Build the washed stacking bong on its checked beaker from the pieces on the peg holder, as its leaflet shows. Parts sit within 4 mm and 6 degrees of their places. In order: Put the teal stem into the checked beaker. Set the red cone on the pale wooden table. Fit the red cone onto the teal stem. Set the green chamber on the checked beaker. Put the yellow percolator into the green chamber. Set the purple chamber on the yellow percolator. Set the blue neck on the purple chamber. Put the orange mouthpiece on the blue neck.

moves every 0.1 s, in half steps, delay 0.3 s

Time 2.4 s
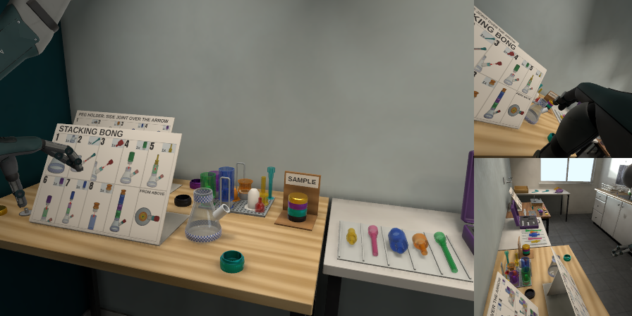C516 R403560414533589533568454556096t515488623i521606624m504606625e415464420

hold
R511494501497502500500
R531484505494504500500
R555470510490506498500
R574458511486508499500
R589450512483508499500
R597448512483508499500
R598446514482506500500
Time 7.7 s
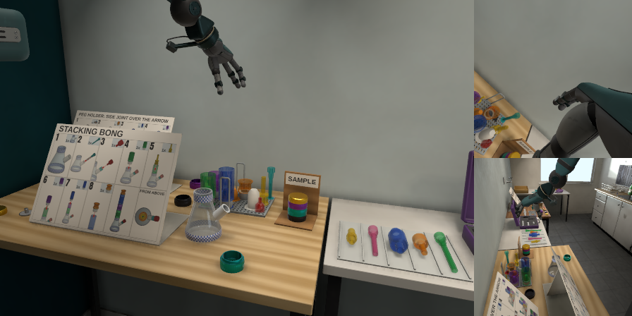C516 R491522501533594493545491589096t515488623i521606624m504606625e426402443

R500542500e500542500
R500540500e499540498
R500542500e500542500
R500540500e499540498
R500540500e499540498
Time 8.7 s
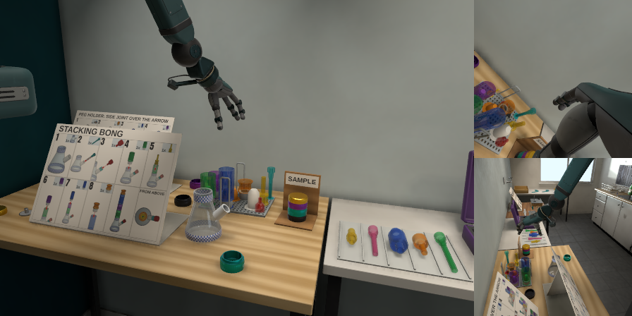C516 R490544501533594493545491589096t515488623i521606624m504606625e426422444

R500544500e500544500
R500536500e497538497
R500524500e495528493
hold
hold
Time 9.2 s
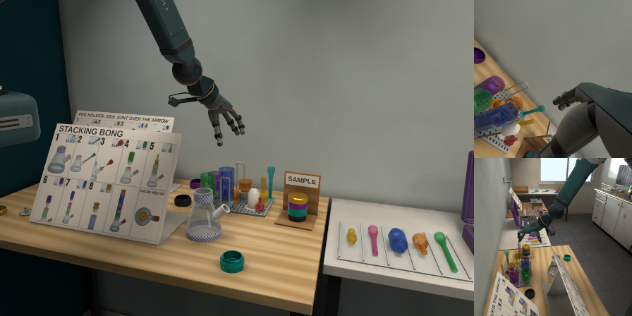C516 R491555501533594493545491589096t515488623i521606624m504606625e426434444

hold
hold
hold
hold
Ri499500500m500496500
Ri497500500m500476497
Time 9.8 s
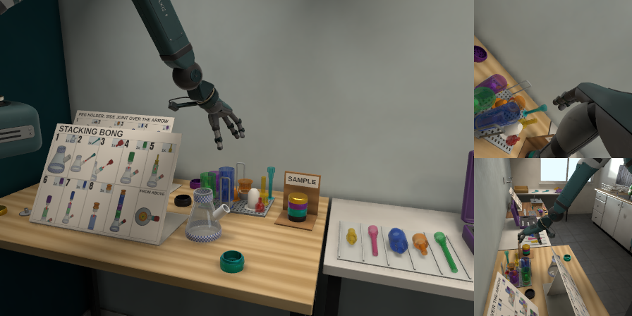C516 R490557501533594493545491589096t515488623i521606624m504606625e425437443

Ri496500500m501449480
Ri495500500m502444456
Rm502464456
Rm501487472
Rm501497491
Rm500499495
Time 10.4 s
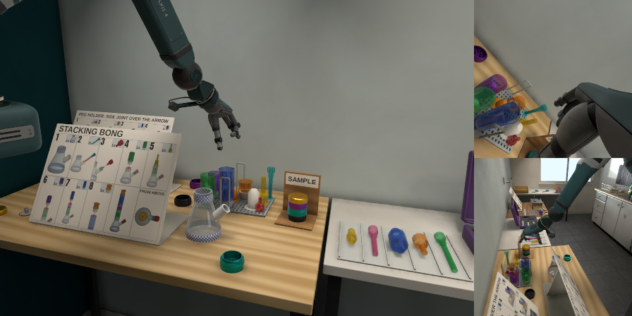C516 R490557501533594493545491589073t515488623i516605624m506546587e425437443

hold
Rm500500497
hold
hold
hold
hold
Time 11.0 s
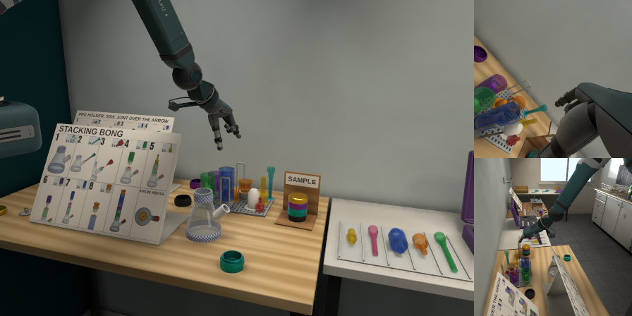C516 R490557501533594493545491589072t515488623i515605624m506543575e425437443

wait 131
R514508511t500504501i500492501
R529516527498498501500t500512502i500483502
R548526545496498502500t500511501i500484501
R560532557494496501500t500513500i500487500
R567536564494496501500t500510500i500488500
R572536569496496500500t500511500i500487500
R572538571496496500500t500512500i500488500
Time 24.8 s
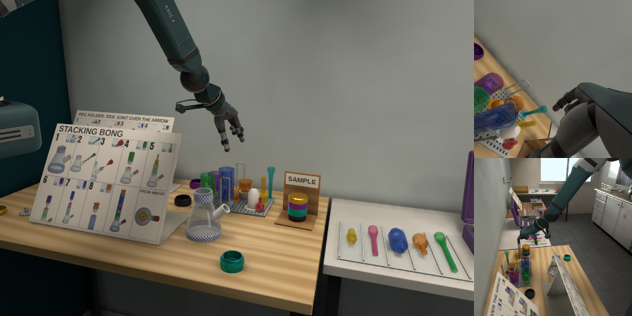C516 R498561508532594492544493589052t515499625i515589625m506543575e431446448

R570538570496496500500t500511500i500495500
R565538563496496500500t500510500i500496500
R556538554t500501500i500496500
R539536535498498501500t501513498i502482496m500500497
R523530518t500502500i500497500m500500499
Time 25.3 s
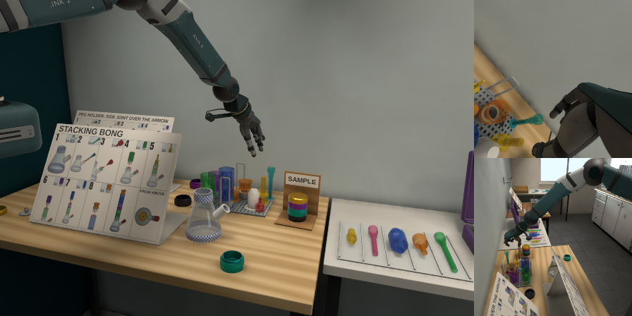C516 R514570523531594488541498591030t515514625i515574625m506543575e438466455

R510518509t501515497i501489497m500500498
R503506503t499498501i498510502m500500502
Ri499508501
Rt499494501
R500504500
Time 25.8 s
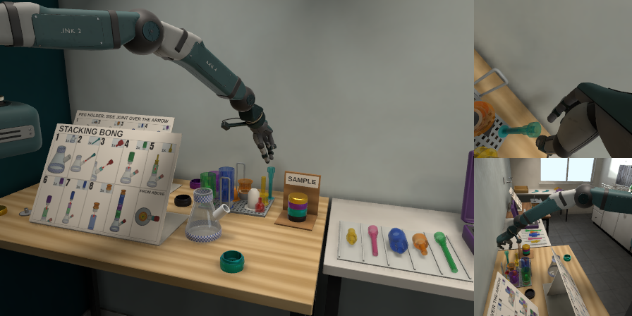C516 R523578531531594486540501592015t516524624i516565624m506543573e441486458

R504520498
R505536498500500500500
R508542499
R506538499
R504522498
